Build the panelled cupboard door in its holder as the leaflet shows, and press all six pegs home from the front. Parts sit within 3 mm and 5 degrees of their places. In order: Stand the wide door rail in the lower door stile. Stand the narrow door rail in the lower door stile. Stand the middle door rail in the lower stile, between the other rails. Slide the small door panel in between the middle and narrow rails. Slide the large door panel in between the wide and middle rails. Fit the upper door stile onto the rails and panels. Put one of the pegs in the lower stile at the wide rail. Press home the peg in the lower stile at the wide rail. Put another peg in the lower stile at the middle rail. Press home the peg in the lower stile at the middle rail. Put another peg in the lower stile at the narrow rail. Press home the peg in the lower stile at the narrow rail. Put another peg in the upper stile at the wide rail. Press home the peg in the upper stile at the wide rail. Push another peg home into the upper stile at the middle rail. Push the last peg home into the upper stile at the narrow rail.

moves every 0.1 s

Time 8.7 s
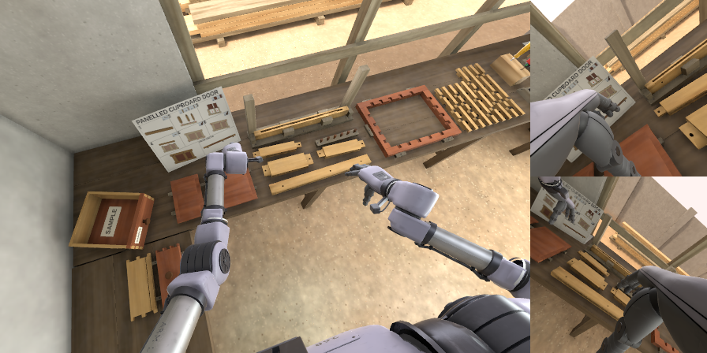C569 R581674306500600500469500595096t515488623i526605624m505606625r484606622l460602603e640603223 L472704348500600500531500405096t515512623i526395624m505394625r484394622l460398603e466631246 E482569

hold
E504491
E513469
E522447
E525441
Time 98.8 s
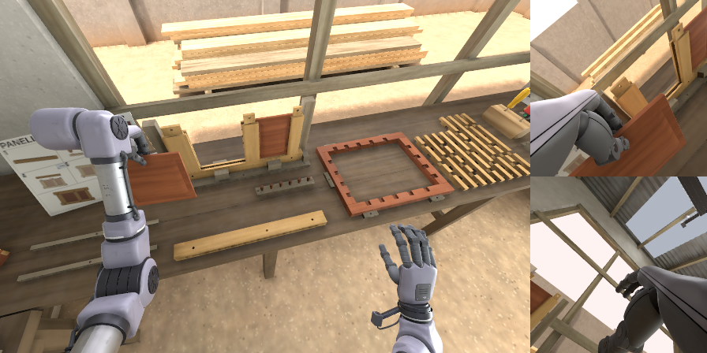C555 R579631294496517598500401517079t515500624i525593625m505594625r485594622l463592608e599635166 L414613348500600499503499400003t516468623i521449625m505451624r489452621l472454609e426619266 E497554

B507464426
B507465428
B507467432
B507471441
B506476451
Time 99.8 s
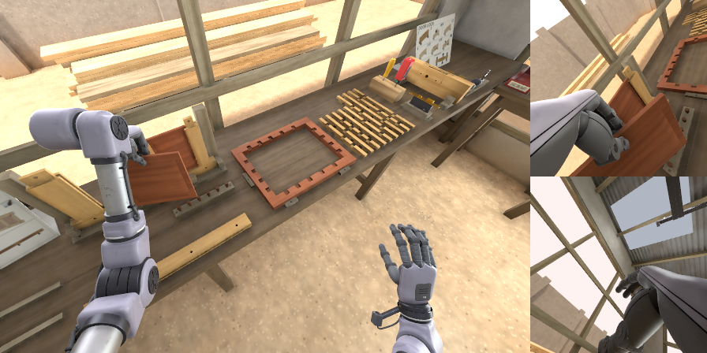C555 R579631294496517598500401517079t515500624i525593625m505594625r485594622l463592608e600635164 L414613348500600499503499400003t515468623i521450625m505451624r489453621l472454609e430620269 E497554

hold
Lt504458476m500511493l500502499
hold
hold
hold
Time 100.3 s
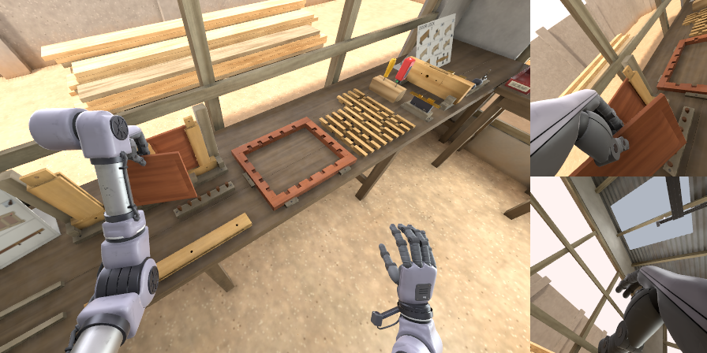C555 R579631294496517598500401517079t515500624i525593625m505594625r485594622l463592608e600635164 L414613348501600499503499400003t515468623i521450625m505451624r489453621l472454608e430620269 E497554

hold
L494489502499499501500
L486479504498497502500
L480469505498496503500
L477464505498495503500
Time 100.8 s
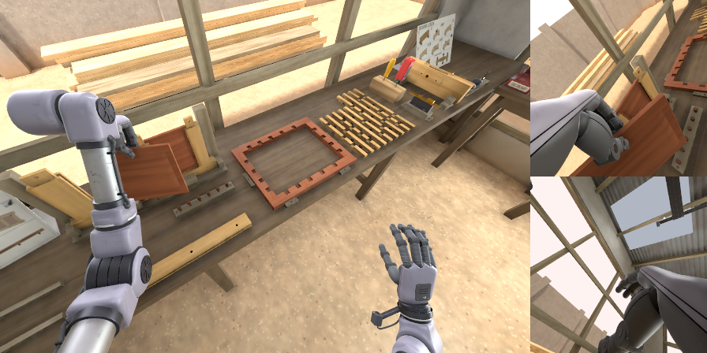C555 R579631294496517598500401517079t515500624i525593625m505594625r485594622l463592608e600635164 L408604349498600497507497400003t515468623i521450625m505451624r489453621l472454608e428613272 E497554

L473458504498494503500
L470453503497493503500
L468449502498492502500t504458477m500510494l500502499
L468447500500491501500
L469449498501491501500
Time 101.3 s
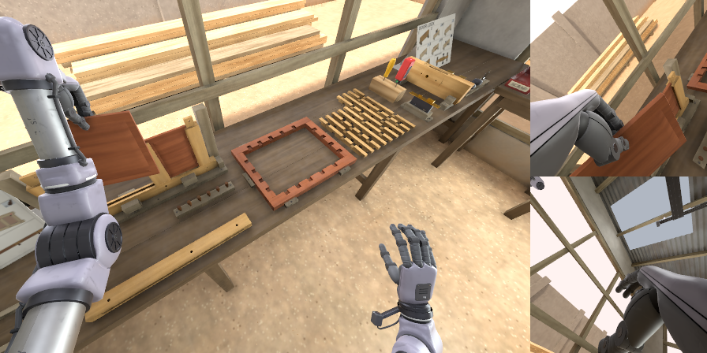C555 R579631294496517598500401517079t515500624i525593625m505594625r485594622l463592608e600635164 L392579350496600494522495403003t515468623i521450625m505451624r489453621l472454608e422590280 E497554

L471453498502491501500
L474459498503492500500
L477464499504493500500
L478469501505493500500
L480476504505494500500
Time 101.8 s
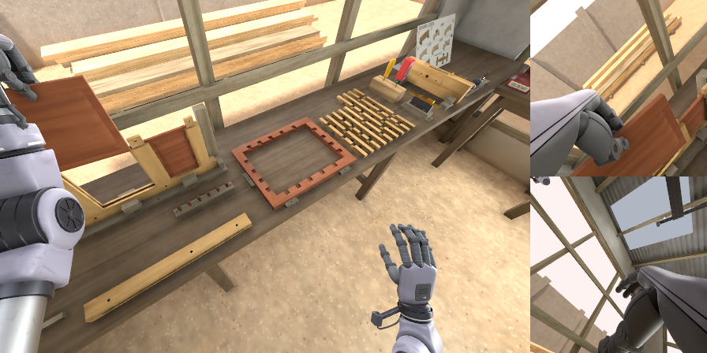C555 R579631294496517598500401517079t515500624i525593625m505594625r485594622l463592608e600635164 L379560350497600501536502407003t515468623i521450625m505451624r489453621l472454608e417571280 E497554

L482484508505495499500
L485493510505496499500
L489500509503497499500
L493502507502498500500
L497501504
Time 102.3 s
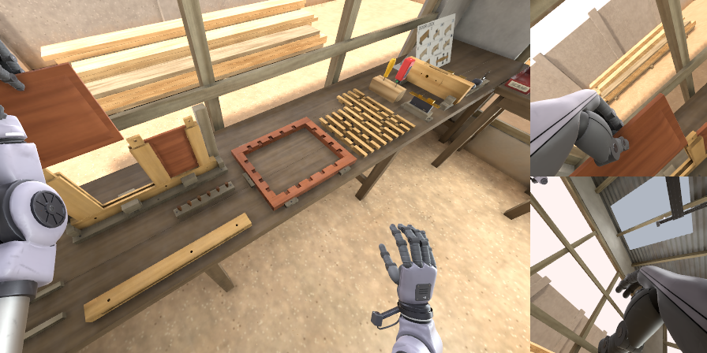C555 R579631294496517598500401517079t515500624i525593625m505594625r485594622l463592608e600635164 L373559355498600506541507409003t515468623i521450625m505451624r489453621l472454608e415565279 E497554

hold
hold
hold
L500499501
L500500501499500499500
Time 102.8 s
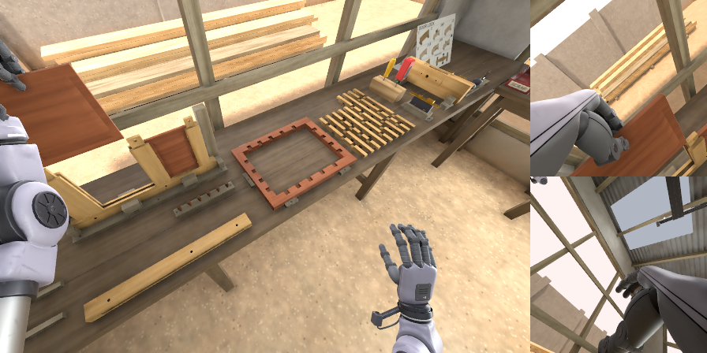C555 R579631294496517598500401517079t515500624i525593625m505594625r485594622l463592608e600635164 L373559355498600507541507409003t515468623i521450625m505451624r489453621l472454608e415566279 E497554

L500501501498499499500
L500501501
L500502500
L499503500t504459477m500509495l500502499
L499503500
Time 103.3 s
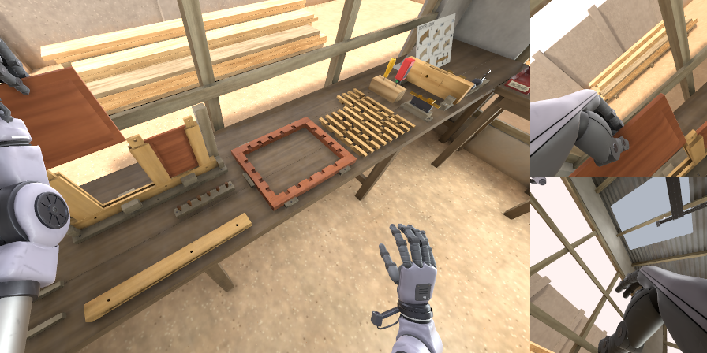C555 R579631294496517598500401517079t515500624i525593625m505594625r485594622l463592608e600635164 L373562355499600505542505409003t515468623i521450625m505451624r489453621l472454608e415567279 E497554

L500503500
L500503500
L500503500
L500503500
L500503500
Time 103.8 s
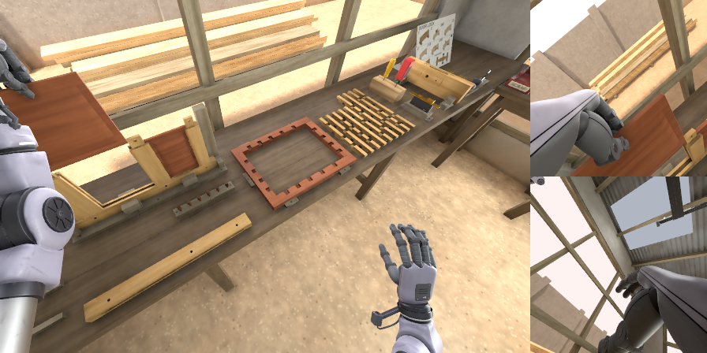C555 R579631294496517598500401517079t515500624i525593625m505594625r485594622l463592608e600635164 L373564355499600505542505409003t515468623i521450625m505451624r489453621l472454608e414570279 E497554

L499503500
L499503501
L500503501
L500503500
L500503500
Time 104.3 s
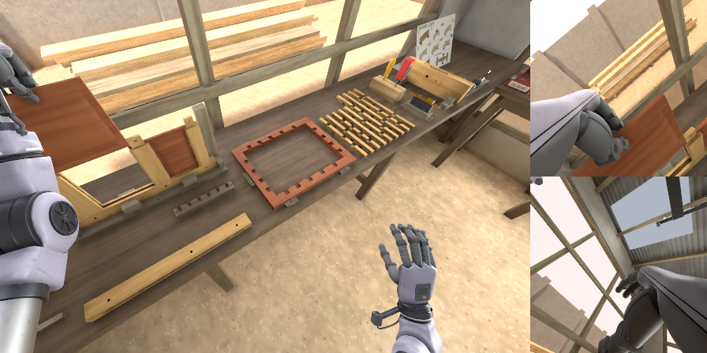C555 R579631294496517598500401517079t515500624i525593625m505594625r485594622l463592608e600635164 L373567355499600505542505409003t515468623i521450625m505451624r489453621l472454608e414573279 E497554

L499504500
hold
L500500500
hold
hold
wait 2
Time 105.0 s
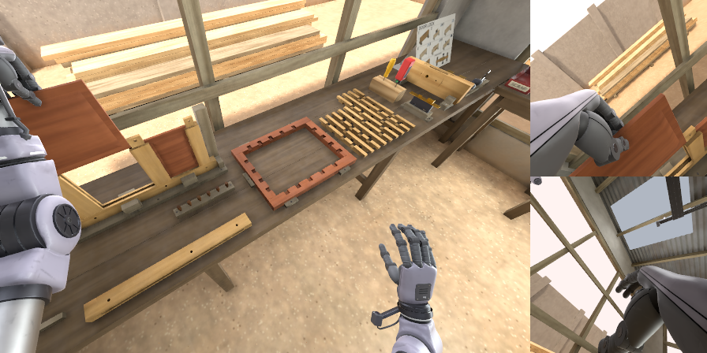C555 R579631294496517598500401517079t515500624i525593625m505594625r485594622l463592608e600635164 L373569355499600505542505409003t515468623i521450625m505451624r489453621l472454608e414574279 E497554

L500499500501501501500
L500500500
L500502500500500501500
L500503501
L500505501
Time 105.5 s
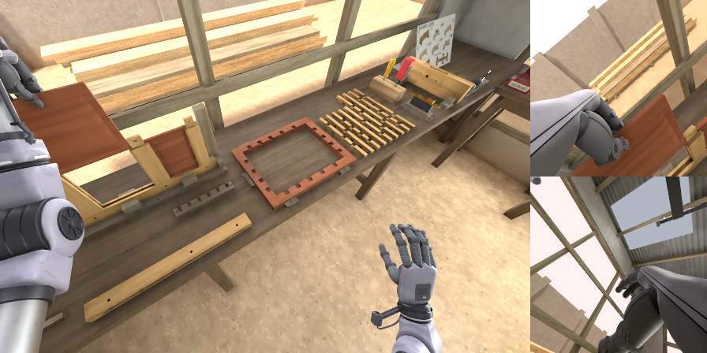C555 R579631294496517598500401517079t515500624i525593625m505594625r485594622l463592608e600635164 L373570355498600506541506409003t515468623i521450625m505451624r489453621l472454608e414577279 E497554

L499504500t503459478l500503499
L499504500
L500502500
L500500500
hold
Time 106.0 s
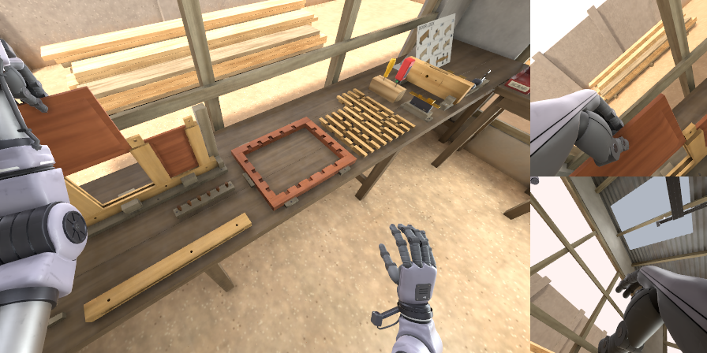C555 R579631294496517598500401517079t515500624i525593625m505594625r485594622l463592608e600635164 L373573355498600506541506409003t515468623i521450625m505451624r489453621l472455608e413579279 E497554

hold
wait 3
L499497501
Lm500508496l500503499
hold
hold
